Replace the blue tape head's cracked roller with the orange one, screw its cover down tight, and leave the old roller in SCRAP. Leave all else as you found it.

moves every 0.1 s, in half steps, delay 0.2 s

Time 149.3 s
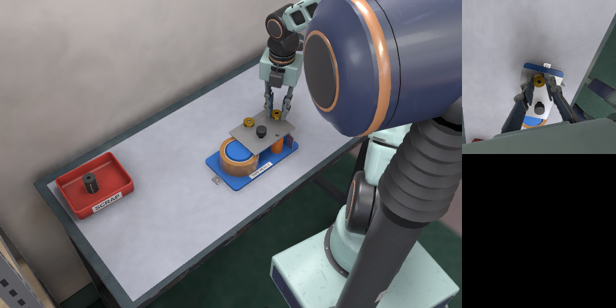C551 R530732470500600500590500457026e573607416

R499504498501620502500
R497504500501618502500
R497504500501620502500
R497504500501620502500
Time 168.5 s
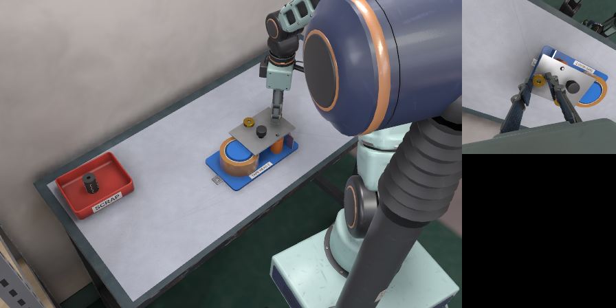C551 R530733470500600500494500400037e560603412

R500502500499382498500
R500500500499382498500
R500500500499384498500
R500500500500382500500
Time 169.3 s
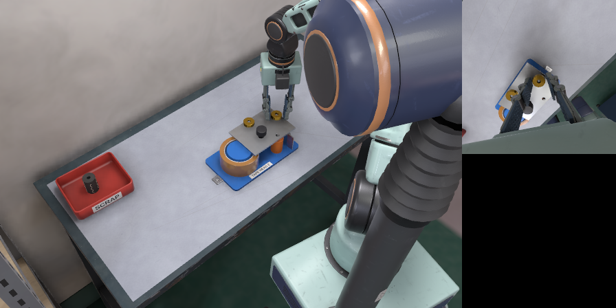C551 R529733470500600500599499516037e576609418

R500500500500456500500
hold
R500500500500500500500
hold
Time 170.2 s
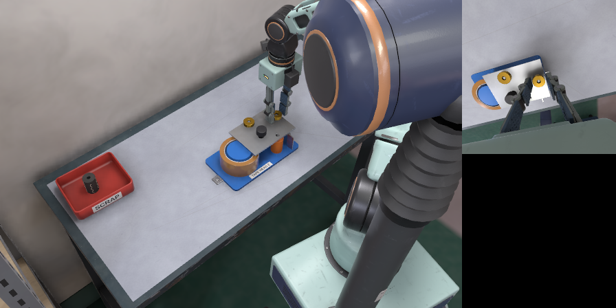C551 R529733470500600500577500564037e583613420

hold
hold
R500500500500526500500
R500500500501572502490
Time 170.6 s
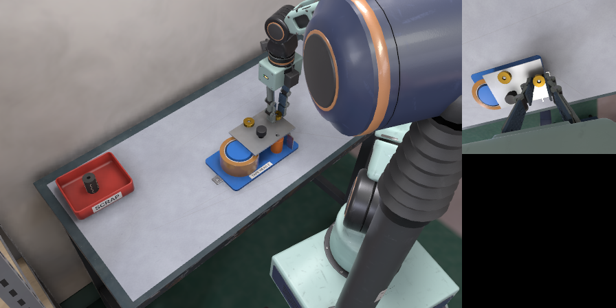C551 R529733470500600500577500564027e583613420

R500500500501602502500
R500500500501610502500
R500500500501614502500
R500500500501614502500
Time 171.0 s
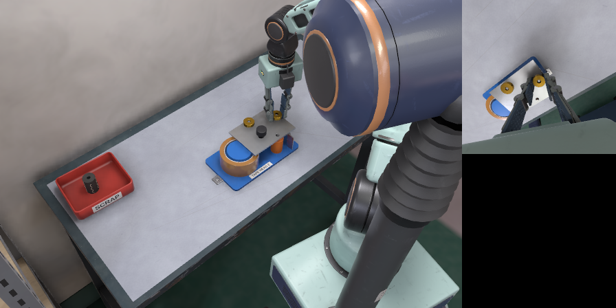C551 R529733470500600500597500524027e579610419

R500500500503612500500
R500500500503612500500
R500500500503612500500
R500500500503612500500
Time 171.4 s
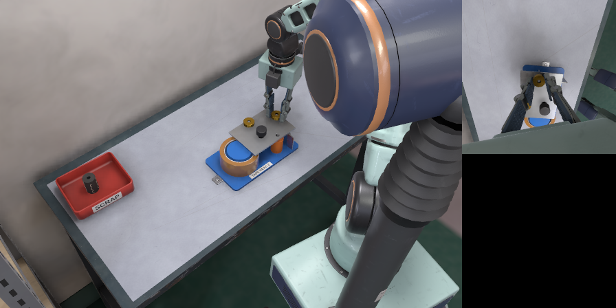C551 R529733470500600499587500451027e571606416

R500500500503612500500
R500500500503610500500
R500500500503612500500
R500500500503612500500
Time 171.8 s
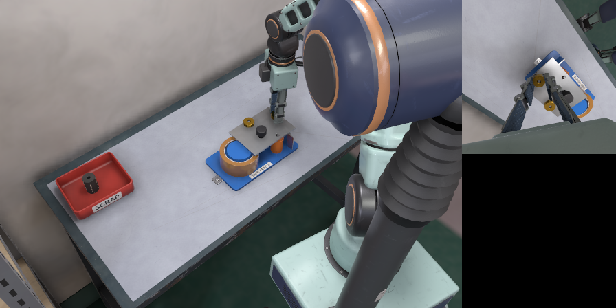C551 R530733470500600499511499401027e563604413

R500500500503612500500
R500500500501610502500
R500500500501610502500
R499500498500612500500
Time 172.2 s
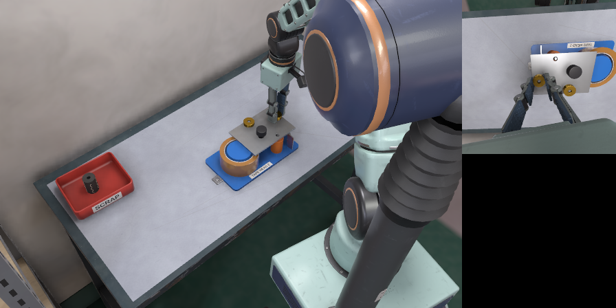C551 R530733470500600500440499420026e555602411

R499500498500614500500
R499500498501612502500
R499500498501612502500
R499500498501610502500
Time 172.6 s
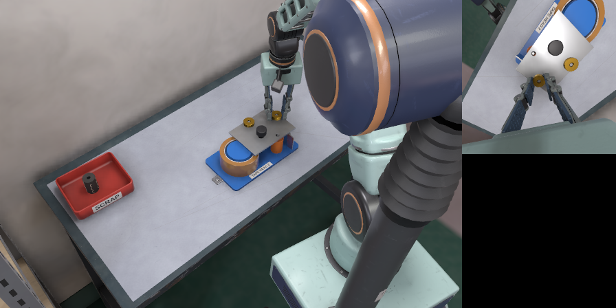C551 R530734470500600500400500503026e548602409

R499500498501612502500
R499500498501612502500
R499500498501610502500
R499500498500612503500
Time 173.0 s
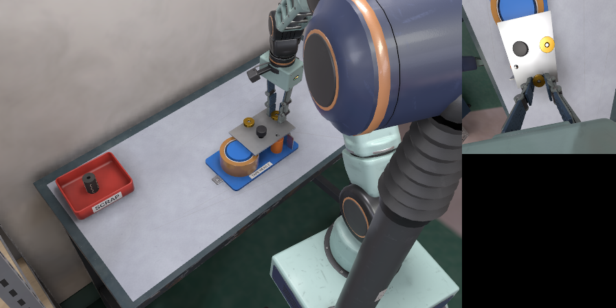C551 R530734470500600500437500578026e541602407

R497500500500612503500
R497500500500612500500e472506492
R497500500500610500500
R497500500498612501500
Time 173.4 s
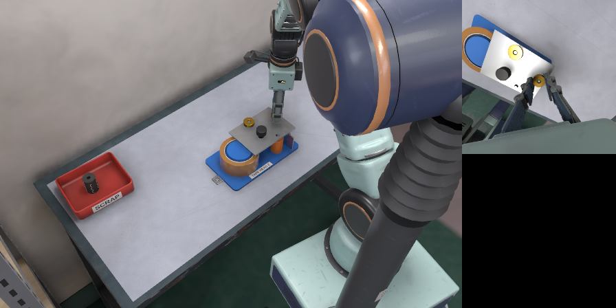C551 R530734470500600500516500599026e533603405

R497500500498612501500
R497500500498610501500
R497498500500586503500
R497498500501542502500
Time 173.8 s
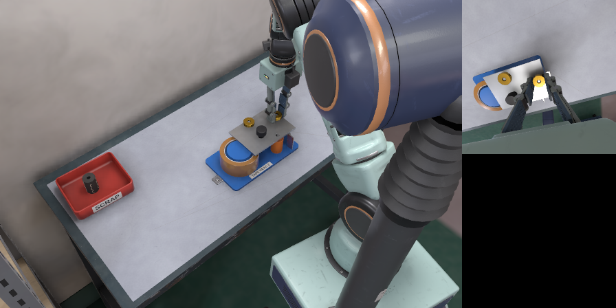C551 R530734470500600500579500562026e526606403

R497498500500514500500
hold
hold
R497498500498504501510
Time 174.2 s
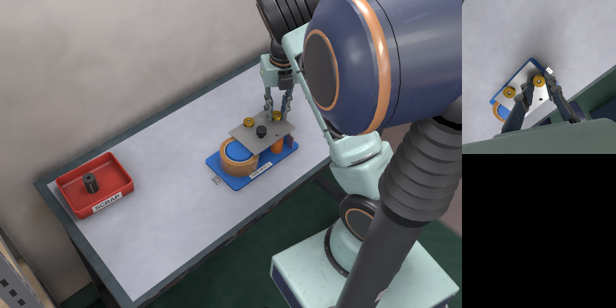C551 R530734470500600500598500519027e523607402

hold
hold
hold
hold
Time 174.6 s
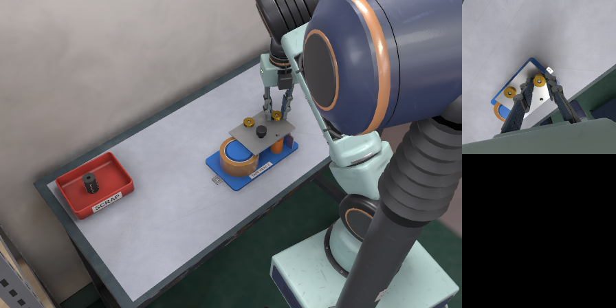C551 R530734470500600500598500518035e523607402

hold
hold
R502482499
R502462499
R502442499
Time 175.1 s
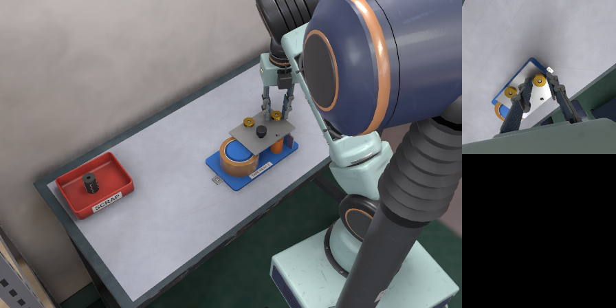C551 R530733470500600500599500517037e523607402

R502430496500500500540
R504416483500500500540
R510412465500500500540
R517422445500500500535
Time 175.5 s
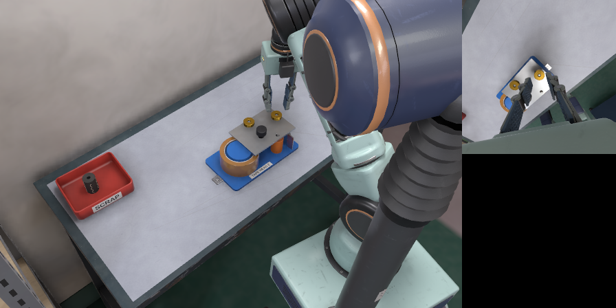C551 R530722470500600500599500517037e525602396

R519438432
R517458442e535468442
R511474460497500500500e515484462
R505488481
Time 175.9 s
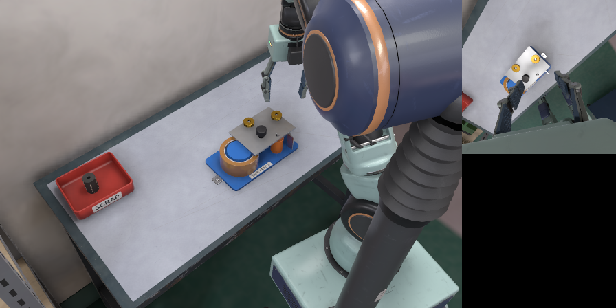C551 R533704459500600501599500517080e535591381

hold
hold
hold
hold
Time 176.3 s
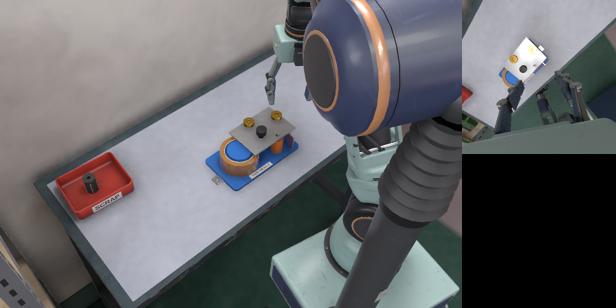C551 R535700453500600500599500517080e538588375

hold
hold
hold
hold
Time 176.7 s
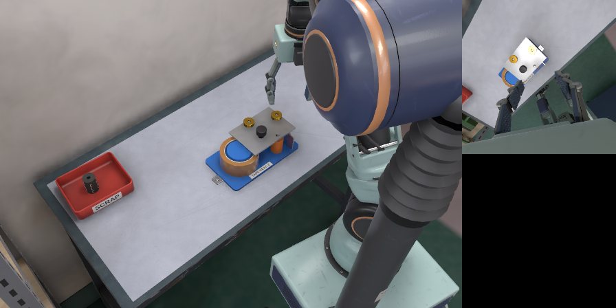C551 R535701454500600500599500517080e537589376

hold
hold
hold
hold
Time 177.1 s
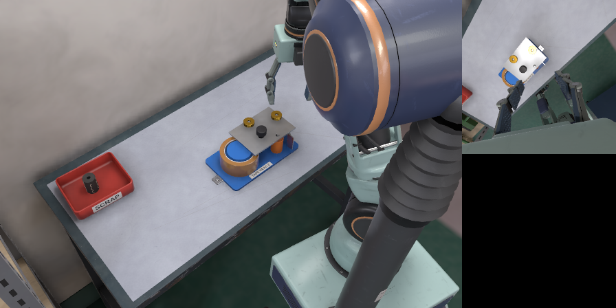C551 R535701454500600500599500517080e537589376

done
